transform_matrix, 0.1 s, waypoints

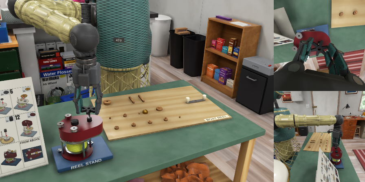R 928 -79 189, 0 0 -100, 7 100 0, 48. Camera 1755 49 631, -91 3 -42, 3 100 2
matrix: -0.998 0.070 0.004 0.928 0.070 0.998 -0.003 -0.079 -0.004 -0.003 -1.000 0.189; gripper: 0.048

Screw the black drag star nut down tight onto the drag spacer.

matrix: -0.997 0.073 0.005 0.928 0.073 0.997 -0.004 -0.079 -0.005 -0.003 -1.000 0.186; gripper: 0.038
